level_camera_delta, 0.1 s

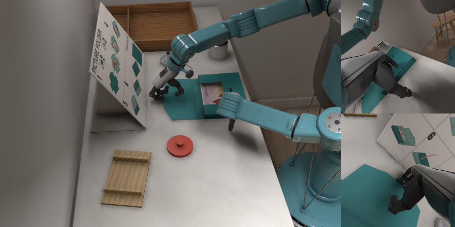R -21 923 1002, 24 97 1, -97 24 -5, 31, tips 16 15 107, 16 79 107, 6 43 74. L 194 902 884, 2 99 16, -15 16 -97, 54, tips 15 0 125, 15 -94 126, 6 -44 74. Base. Camera 931, -1 71 71, 100 2 0

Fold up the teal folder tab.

R503496500500500496499t500500500i500499500m500500501 L499506499497500500497t500501499i498506501m500500500 B500500500
